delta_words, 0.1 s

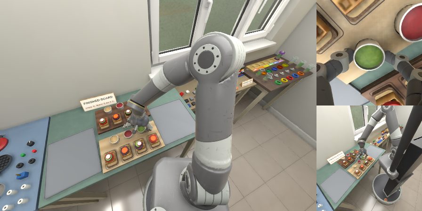R -116 729 366, -5 100 2, -96 -5 29, 49, tips 0 -37 176, 30 114 165, 0 35 178, -30 108 169. Base. Camera 778, 0 79 61, 100 0 0

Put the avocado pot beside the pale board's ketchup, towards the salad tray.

R right 0 tipaway 0 close 15t500502499i500498502m500497499r500500500
